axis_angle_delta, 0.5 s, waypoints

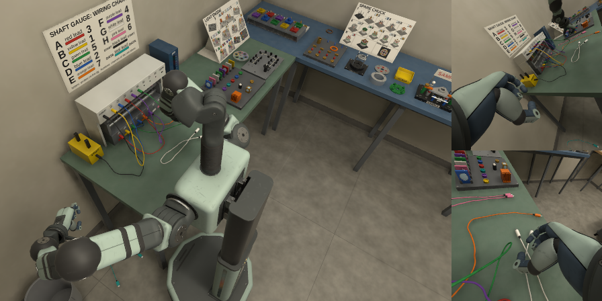R 424 -363 993, 48 -22 -85, -77 -56 -29, 14, tips 14 21 90, 14 58 92, 6 37 62, -8 34 55. L 393 302 1102, 5 -41 -91, -67 66 -34, 14, tips 14 -21 90, 14 -58 91, 6 -37 62, -8 -34 55. Base. Camera -202 490 2106, 24 -57 -79, -87 -49 8

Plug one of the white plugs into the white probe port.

right position: -2.4 -3.2 -4.5; rotation: -0.26 0.34 -0.90 31.6; thumb: -0.1 0.0 0.0; index: -0.1 0.0 -0.1; middle: 0.0 0.0 -0.1; ring: 0.0 0.0 0.0
left position: 0.1 0.0 0.0; rotation: 0.99 0.11 0.04 0.1; gripper: 1.3; thumb: 0.0 0.0 0.0; index: 0.0 -0.1 0.0; middle: 0.0 0.1 0.0; ring: 0.0 0.0 0.0
base: 0.0 0.0 0.0
